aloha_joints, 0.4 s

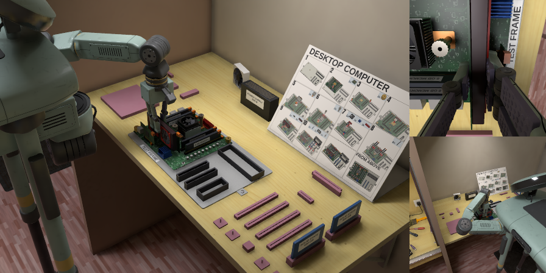R joints -82 101 69 136 67 96 33, 523 63 928, 0 0 -100, -100 0 0, 15. Torso joints 620. Base. Camera -71 -976 1761, 48 65 -60, 80 -59 0
[-1.438, 1.767, 1.202, 2.375, 1.164, 1.683, 0.575, 0.13, 0.620, 0.000, 0.000, 0.000]

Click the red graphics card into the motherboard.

[-1.439, 1.760, 1.217, 2.380, 1.173, 1.677, 0.575, 0.07, 0.618, 0.000, 0.000, 0.000]
